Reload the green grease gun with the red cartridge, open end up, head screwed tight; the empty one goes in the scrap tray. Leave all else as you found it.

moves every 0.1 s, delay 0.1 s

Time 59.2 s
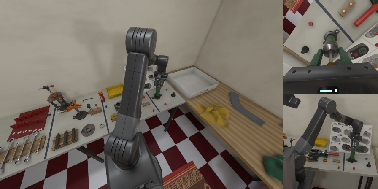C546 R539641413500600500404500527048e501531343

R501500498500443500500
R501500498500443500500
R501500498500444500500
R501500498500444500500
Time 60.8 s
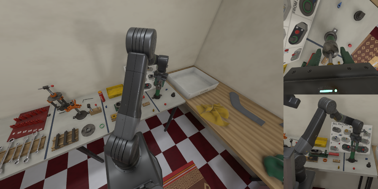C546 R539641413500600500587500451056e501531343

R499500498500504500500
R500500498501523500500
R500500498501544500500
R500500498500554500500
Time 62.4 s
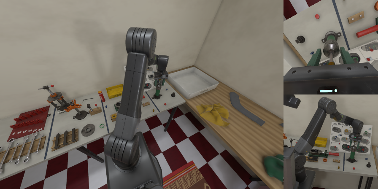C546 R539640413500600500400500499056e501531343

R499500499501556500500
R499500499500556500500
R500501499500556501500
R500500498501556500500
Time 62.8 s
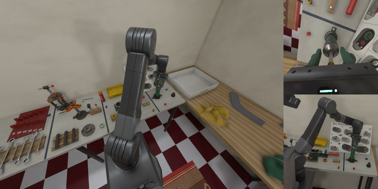C546 R539640413500600500432500573056e501531343

R500500498501556500500
R499500499500556500500
R499500499500556500500
R499500498500556500500
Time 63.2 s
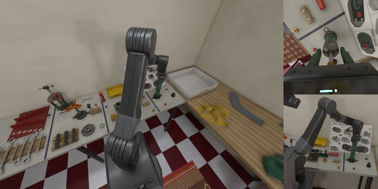C546 R539640413500600500497500600056e501531343

R499500498501556500500
R500501498501556500500
R500501499500552500500
R500500499500533500500
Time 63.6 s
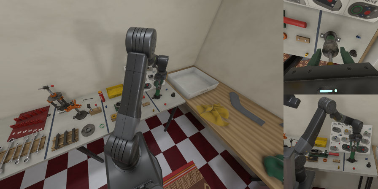C546 R539641413500600500579500562056e501530342

R499500499500512500500
R499500498
R500500498500500500480
hold
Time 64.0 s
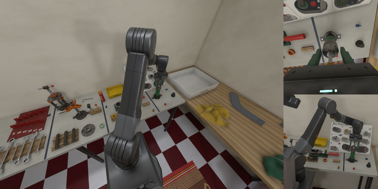C546 R539641413500600500593500536056e501531343

hold
hold
hold
hold
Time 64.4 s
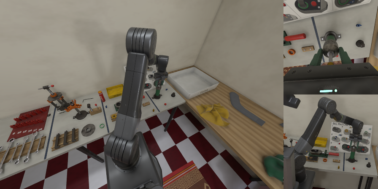C546 R539641413500600500593500536048e501531343

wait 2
R500500499501477500500
R500500499501454500500
R500500499500444499500
R500500499500444499500
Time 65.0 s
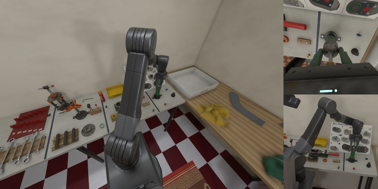C546 R539641413500600500570500571048e501531343

R500500499501444500500
R500500499501444500500
R500500499500444500500
R500500499501444500500
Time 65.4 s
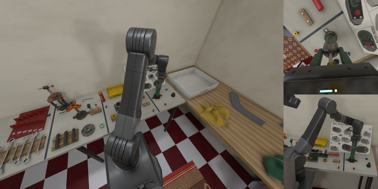C546 R539641413500600500494500600048e501531343

R500500498501444500500
R500500498501443500500
R500500498501443500500
R500500498500444500500
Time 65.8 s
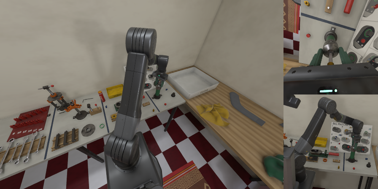C546 R539640413500600500422500563048e501531343

R500500498500444500500
R500500498500444500500
R500500498500444500500
R501500498500444500500
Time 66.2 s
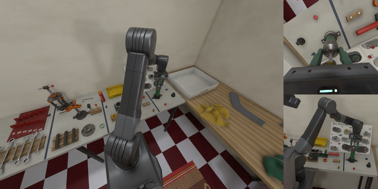C546 R539640413500600500401500485048e501531343

R501500498500444500500
R501500498500444500500
R501500498500444500500
R501500498500444500500
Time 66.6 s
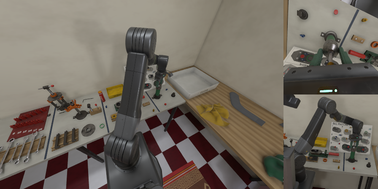C546 R539640413500600500436500423048e501530343

R501500498500444500500
R502500498500444499500
R502500498500444499500
R502500499500444499500
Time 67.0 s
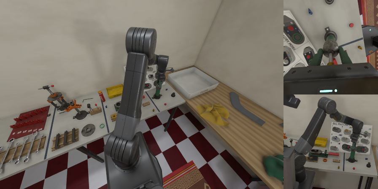C546 R539640413500600500524500403048e501530343

R502500499500444499500
R502500499500447499510
R501500499500466499508
hold
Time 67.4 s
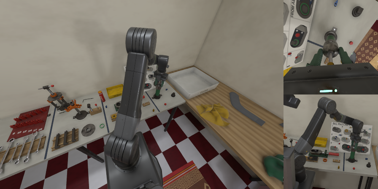C546 R539640413500600500585500447048e501531343

hold
hold
hold
R499500498501504500500
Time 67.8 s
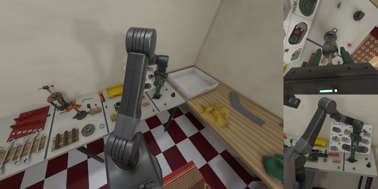C546 R539640413500600500587500451056e501531343

R500500498501523500500
R500500499500544500500
R500500499500554500500
R499500499500556500500
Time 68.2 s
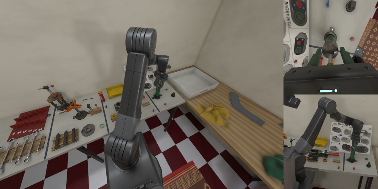C546 R539640413500600500558500419056e501530342

R499500498500556500500
R499500498500556500500
R500500498500556500500
R500500499500556500500
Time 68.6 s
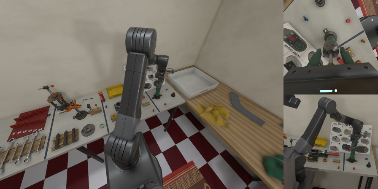C546 R539640413500600500479500402056e501530342

R500500499500556500500
R499500499500556500500
R499500498501556500500
R499500498501556500500
